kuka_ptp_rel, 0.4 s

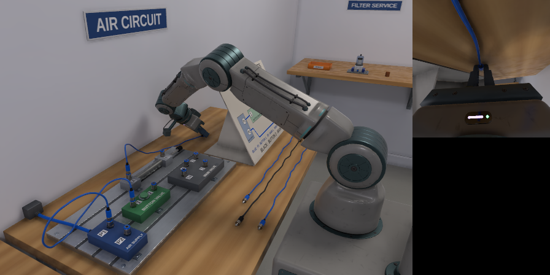R joints 1 60 -24 70 -26 64 -66, 617 -294 16, -30 -64 -71, 90 -43 0, 11. Torso joints 485. Base. Camera 49 715 516, 44 -80 -41, -88 -48 0

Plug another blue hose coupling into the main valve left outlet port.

PTP_REL {A1 0.22, A2 -6.70, A3 2.20, A4 2.41, A5 3.09, A6 2.70, A7 -1.73}
GRIP(0.5)
